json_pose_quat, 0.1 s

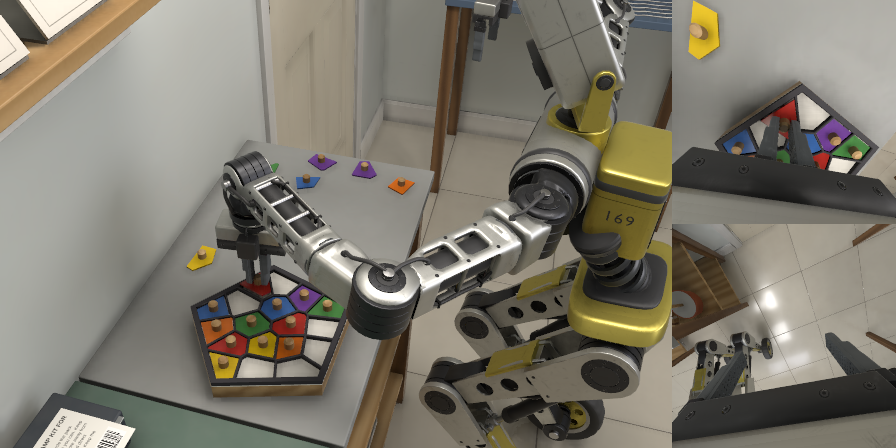R 320 -440 153, 0 0 -100, 0 -100 0, 110. L 452 379 63, 0 -1 -100, -96 -28 0, 15. Base. Camera -47 1096 901, 34 -69 -64, -90 -44 0
{"right": {"position": [0.320, -0.440, 0.153], "rotation": [0.000, -1.000, 0.000, 0.000], "gripper": 0.110}, "left": {"position": [0.452, 0.379, 0.063], "rotation": [0.001, 0.799, -0.601, 0.003], "gripper": 0.015}, "base": [0.000, 0.000, 0.000]}

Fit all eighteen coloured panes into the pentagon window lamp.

{"right": {"position": [0.320, -0.440, 0.152]}, "left": {"position": [0.452, 0.379, 0.053], "gripper": 0.000}}
